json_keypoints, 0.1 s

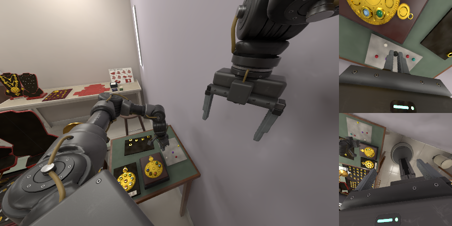R 380 75 538, 0 0 -100, 0 -100 0, 110. L 480 404 88, 6 -1 -100, 29 96 1, 12. Base. Camera 119 56 717, 65 52 -56, 62 -78 0
{"right": {"points": [379.8, 75.2, 658.5, 379.6, 140.2, 538.5, 379.7, 10.2, 538.5]}, "left": {"points": [473.4, 405.3, 207.4, 485.0, 419.4, 87.7, 475.6, 388.8, 87.5]}, "base": [0.0, 0.0, 0.000]}

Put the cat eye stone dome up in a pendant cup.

{"right": {"points": [379.7, 75.0, 658.5, 379.7, 140.0, 538.5, 379.7, 10.0, 538.5]}, "left": {"points": [418.0, 403.6, 213.2, 425.7, 412.7, 93.4, 422.9, 392.9, 93.4]}}
